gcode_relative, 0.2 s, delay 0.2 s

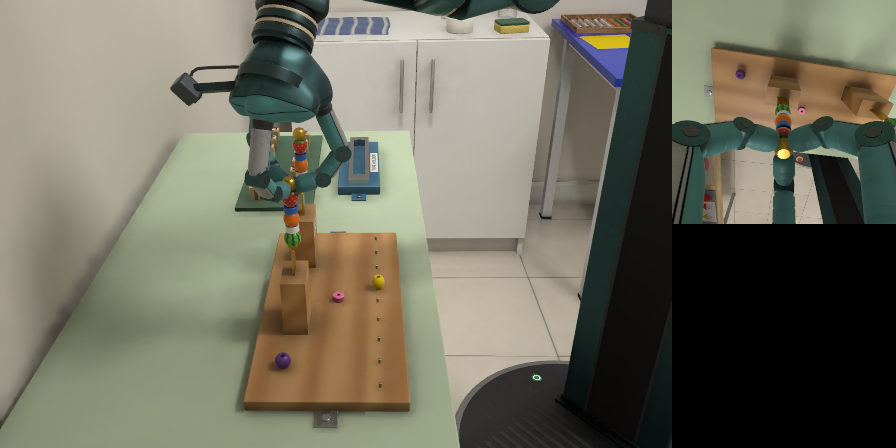R 606 -64 184, 0 0 -100, -86 -51 0, 11, tips 0 -14 135, 11 7 136, -13 7 136. Base. Camera 927 484 504, -50 -71 -49, -81 58 -3

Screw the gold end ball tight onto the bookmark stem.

G91 G1 X0.1 Y0.1 Z-0.6 A-0.1 B-0.3 C-2.8 S0.0
